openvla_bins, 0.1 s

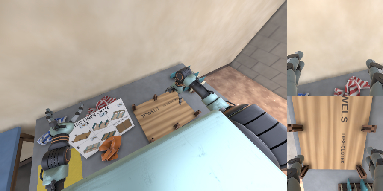R 239 6 767, 0 57 82, -53 -69 49, 126, tips 0 -75 145, 12 74 147, -12 74 147. L -421 75 520, -32 -75 58, 94 -16 32, 126, tips 0 75 145, 12 -74 147, -12 -74 147. Base. Head -25 55. Camera 853, 0 -57 -82

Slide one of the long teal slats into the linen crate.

128 128 128 128 128 128 255 128 128 128 128 128 128 128 128 128 128 128 128 128 128 128 255 128 128 128 128 128 128 128 128 128 128 122 128 128 128
